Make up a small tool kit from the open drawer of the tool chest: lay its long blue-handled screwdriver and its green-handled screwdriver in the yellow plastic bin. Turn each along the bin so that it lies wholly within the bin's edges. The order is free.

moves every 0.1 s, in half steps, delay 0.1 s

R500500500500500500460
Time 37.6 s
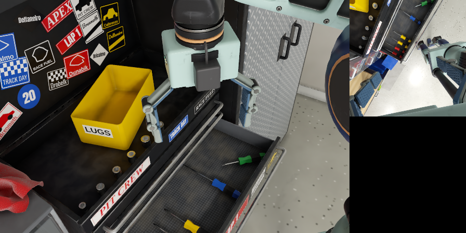C544 R504600344500600500599500517138e585559323

R502506506500504500460
R503518518499508498460
R505536535498516497460
R510556552499526496460
R515570563499532496460
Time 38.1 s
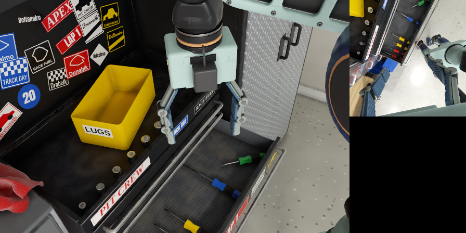C544 R506608351502600499600498505088e585559324

R520574567499536496460
R524578569500538497471
R527578567502536499500
R530578564503536500500
R532580563503536500500
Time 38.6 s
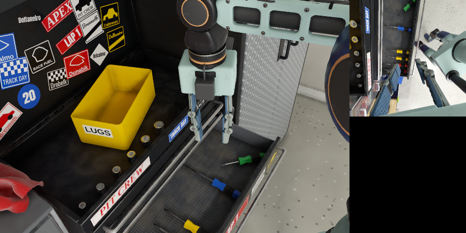C544 R512629369504600497596495471044e585559325

R534580562503536500500
R534580562503536500500
R534580562503536500500
R534578562504534502500
R532578560504534502500
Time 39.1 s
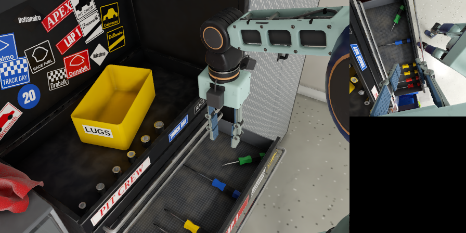C544 R522651386503600497581496441044e581559328

R534580559503536500500
R534580559503536500500
R534580559503534500500
R534580559504534502500
R531582559504534502500e448518537
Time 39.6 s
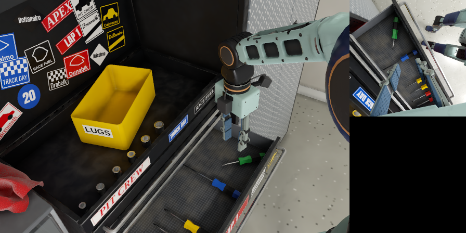C544 R531673402501600498557498418044e570561336

R532586556503534500500
R531586554503530500500
R530584550503528500500
R525582543503526500500
R519570533503520500500
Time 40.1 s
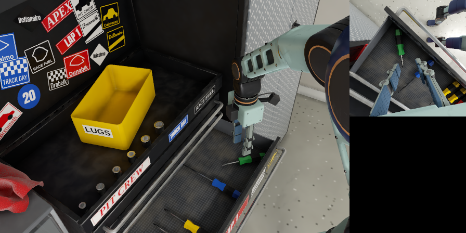C544 R540696416501600499531498405044e555570351

R510550522503512500500
R505528511
R500510503501502502500
hold
hold
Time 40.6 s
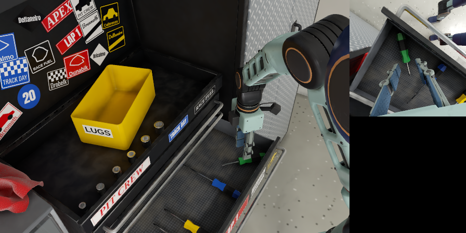C544 R541703419500600499525499403044e552573356

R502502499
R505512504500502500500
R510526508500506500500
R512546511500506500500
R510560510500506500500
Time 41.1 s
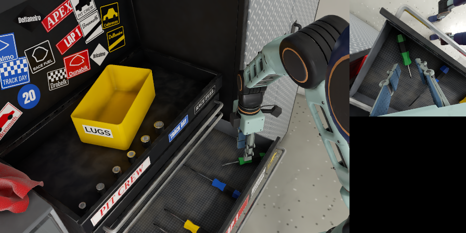C544 R543709420500600500522499403044e551576360

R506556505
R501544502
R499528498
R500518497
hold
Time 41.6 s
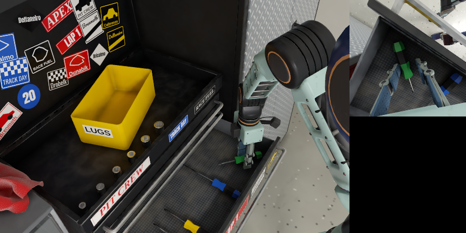C544 R544720421500600500521499402044e548581366

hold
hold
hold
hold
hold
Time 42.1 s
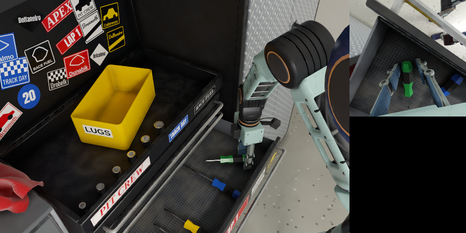C544 R544720421500600499521499402044e548581366

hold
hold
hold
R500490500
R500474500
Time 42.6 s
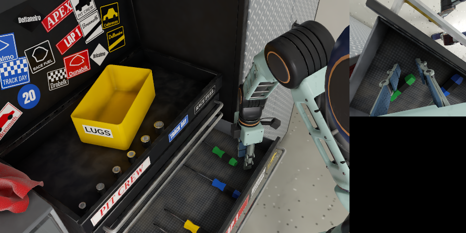C544 R544719421500600500521499402044e548580366

R500450500500496500500
R498432501500488500500
R494436502500476500500
R492452503500466500500
R490470502500462500500
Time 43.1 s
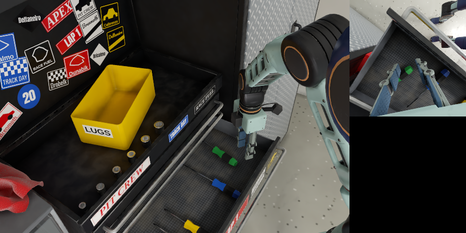C544 R543704421500600500537500407044e553573358

R490482502500460500500
R491492501500462500500
R491496504500462500500
R491498504500462500500
R491502501500462500500
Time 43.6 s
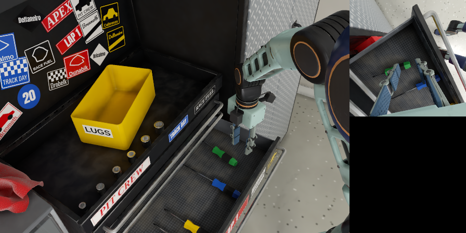C544 R540701422500600500567500426044e556572358

R491504501500460500500
R490504502500462500500
R491504504500462500500
R492504503500462500500
R491504501500462500500
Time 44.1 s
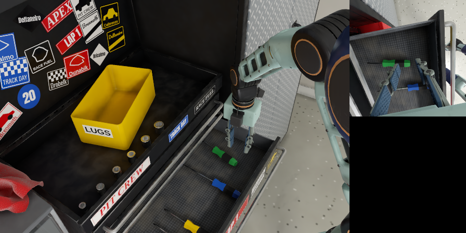C544 R538703422500600500589500455044e557573360

R491506501500462500500
R491506504500462500500
R491506504500462500500
R491506501500462500500
R491506501500462500500
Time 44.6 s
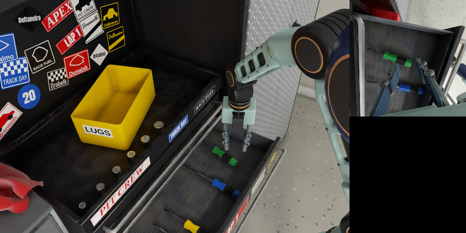C544 R535704423500600500600500490044e558574363

R492506503500462500500
R491506504500462500500
R490508502500462500500
R491508501500462500500
R491506501498460501500
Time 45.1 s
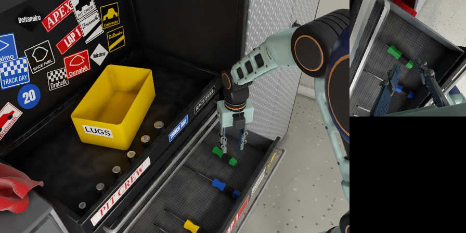C544 R533706424501600500597499526044e558575366

R492506503500462500500
R492506503501462502500
R490506502501462502500
R492506503500464500500
R491506501500468500500
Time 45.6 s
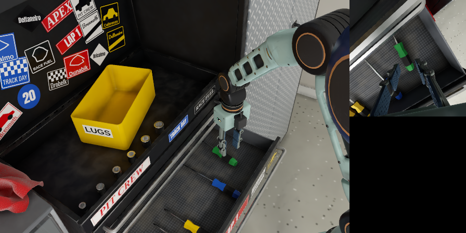C544 R530708424500600500581500559044e560577368

R494506502500474500500
R496504501500484500500
R497502500500492500500
hold
hold
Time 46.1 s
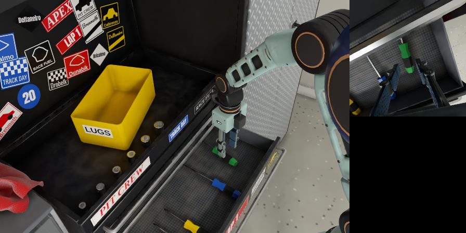C544 R529709425500600500572500569044e560577369

hold
R500510500
R500520500
R500532500
R500540500
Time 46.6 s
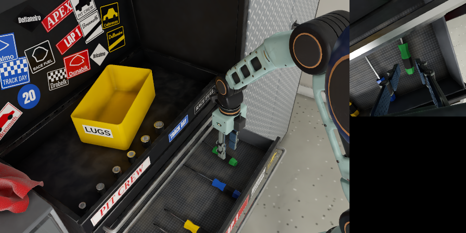C544 R529712425500600500572500569044e559579371

R500538500
R500530500
R500520500
R499512498
hold
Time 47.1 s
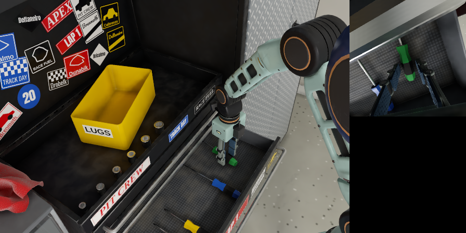C544 R529720425500600500572500569044e557582375

hold
hold
R501500502500500500460
R500500500500500500460
R500500500500500500460
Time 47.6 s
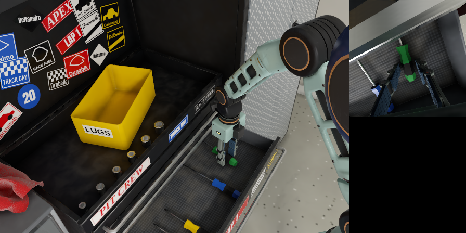C544 R529720425500600500572500569036e557582375

R500500500500500500464
hold
hold
R500494500
R500486500
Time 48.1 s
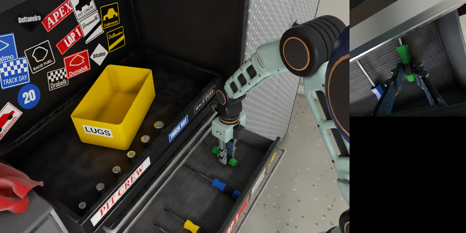C544 R529719425500600500572500569026e557582375

R504468495
R511446488499504498500
R524430471496512498500
R539428448496520498500
R540428438496526498500
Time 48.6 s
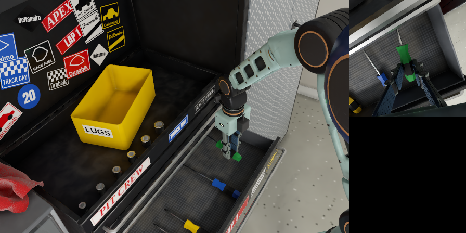C544 R534705418501600499578500563026e563573364

R523418442498532501500
R498406455500534503500
R477400470502532506500
R459398483503530508500
R448402495503528508500
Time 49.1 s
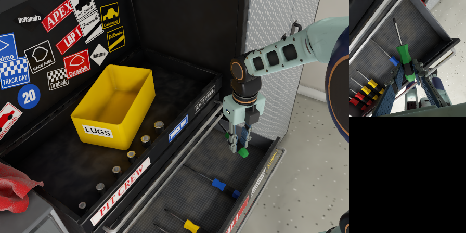C544 R532680407496600501592503538026e573562343

R438404502504526509500
R430412508502524510500
R420420515502522510500
R413434522502520510500
R407442528500518510500
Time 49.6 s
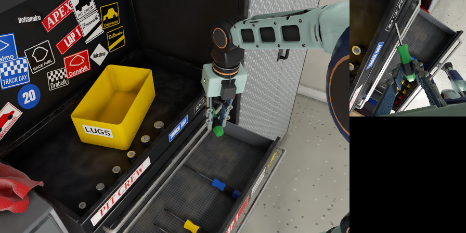C544 R513657410489599506598510517026e572562340

R404446531500518510500
R404452533500518510500
R402456534501516512500
R400460536501516512500
R399466537501516512500e439532538
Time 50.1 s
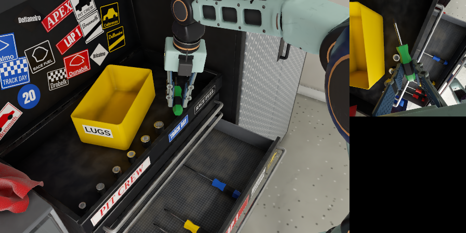C544 R487644419481598507598519501026e560568351

R396470536498516511500
R396476536498516511500
R397488538499516513500
R402502537499516513500
R419512530498512511500
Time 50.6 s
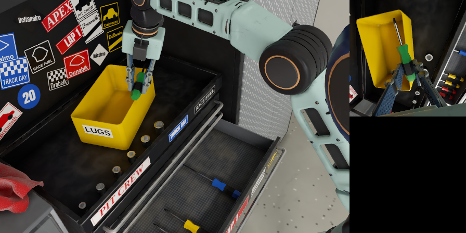C544 R459640429474596508595527485026e541583363

R444516522499508508500
R470512513502506506500
R489504505502502503500
hold
hold
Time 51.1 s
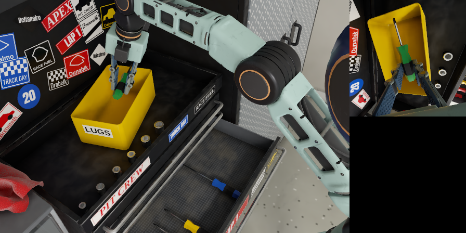C544 R451642432471595509593531481026e536590367

R500500500
R496504501
R486514505498502501500
R472532510498506501500
R456552514498508504500
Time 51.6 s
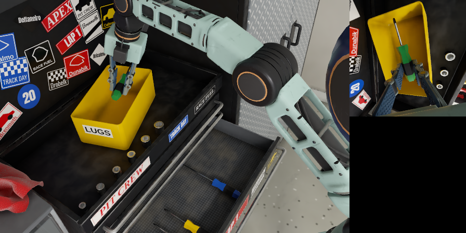C544 R448646433470595509593531479026e533593368

R450564516498508504500
R453572516498508504500
R460574513500506503500
R472568510500504503500
R485556506
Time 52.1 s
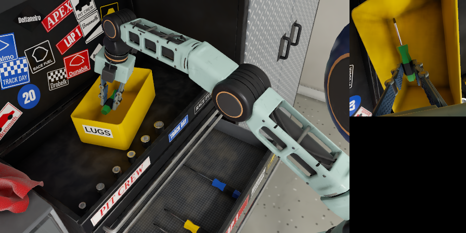C544 R437664437469595509591533473026e525607373

R492542503
R496528501
R498516501
hold
hold
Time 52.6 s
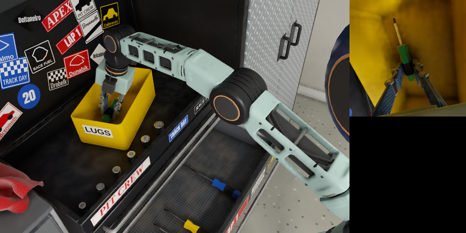C544 R436672437468594509590533473026e524608373

R500500500
hold
hold
R500500500500500500511
hold
hold
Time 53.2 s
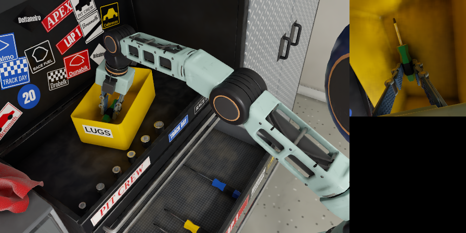C544 R436672437468594509590533473028e524609373

hold
R502494499
R504484499
R512464496
R520440493502498499500
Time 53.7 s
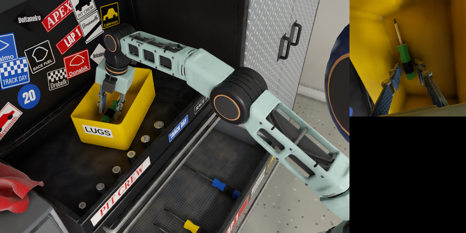C544 R436669437468594509590533473037e525606373

R529418485502494499500
R537406479502488496500
R548408471504482492500
R558414464506476491500
R572436457505472489500
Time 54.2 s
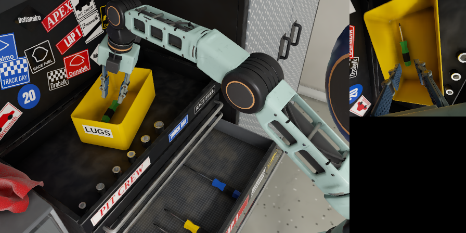C544 R446647432471595509594531484037e534591367

R586468452504468488500
R592498450504468488500
R596518450504468488500
R596532450504468488500
R593540452504470488500
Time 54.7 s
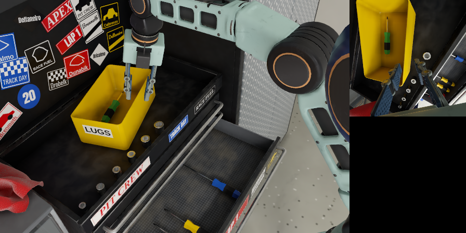C544 R470643419477597506597522513037e552572354

R592546453502470489500
R588548455501470487500
R586554459501472487500
R583562459502472489500
R578568462500472490500
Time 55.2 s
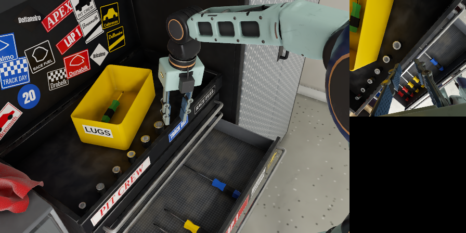C544 R494657407485599504591512540037e566564344

R575576467499470488500
R568582472499470488500
R564586472500472490500
R559590473499474491500
R554590477499474491500
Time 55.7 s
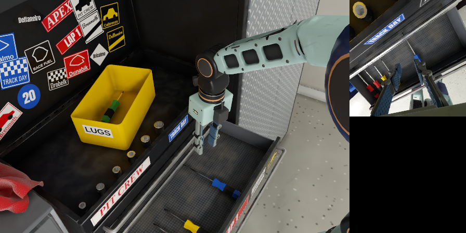C544 R513678398493600502578505563037e569563343

R551592479500476493500
R546590482501480494500
R535576488501484494500
R521556492499490496500
R511532495499494498500
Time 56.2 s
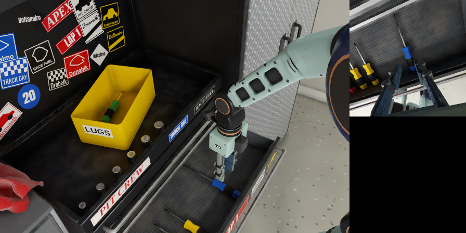C544 R525701393499600500564501577037e565566350

R505512497
hold
hold
R502512499502498499507
R506528498
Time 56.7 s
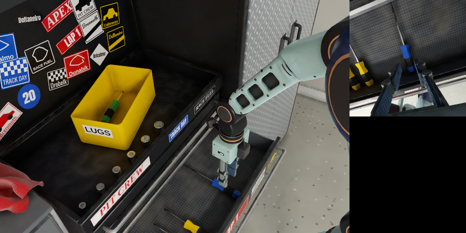C544 R525704393499600500563501578037e564567351

R505548497500498497500
R506556498499498498500
R503552498500498500500
R502540499
R499526498
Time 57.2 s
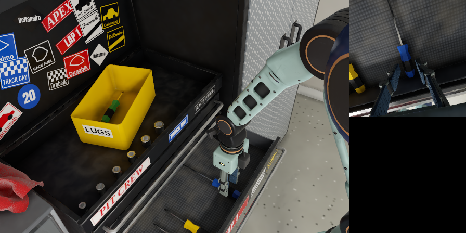C544 R527717392500600500561500579044e557572359

R500514500
R501504502
hold
hold
R498500501500500500460
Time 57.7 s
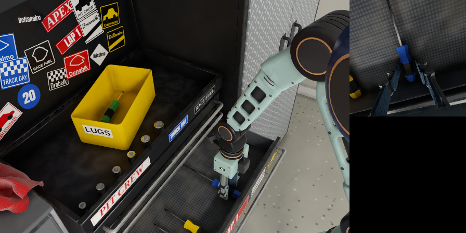C544 R527720392500600500561500579044e556573360

R500500500500500500460
R500500500500500500460
R500500500500500500467
hold
hold
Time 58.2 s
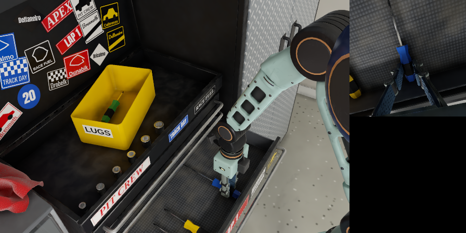C544 R527720392500600500561500579026e556573360

R500498500
R500492500
R500480500
R496458501499502498500
R490442502495508496500
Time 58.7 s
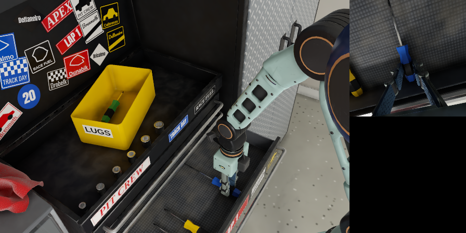C544 R527715392500600500562500579026e559571357

R484442501490518492500
R483454497488526489500
R489466491486530488500e485502493
R495472486486532488500
R502472482489532488500
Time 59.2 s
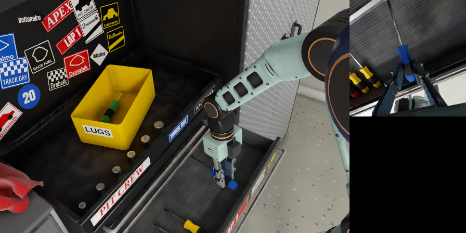C544 R523703391508599488578501562026e558570354

R507470478492534489500
R511462470496534491500
R514456468499534491500
R509444471503536493500
R500434476505536494500
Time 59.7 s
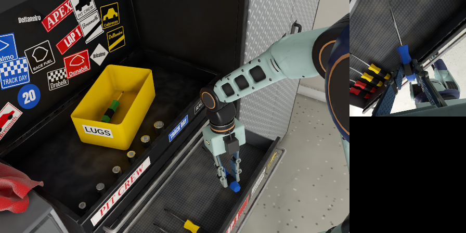C544 R526692384511598483594495533026e562565346

R484422487509534496500
R466412497513530501500
R454408508514526502500
R446410513513524505500
R436416520513522508500
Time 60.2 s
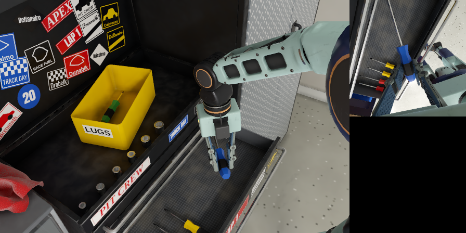C544 R516669383507599491600494506026e570561336

R431424527513518508500
R424434531511514509500
R420442536510514510500
R415448540508512511500
R412456542508510511500
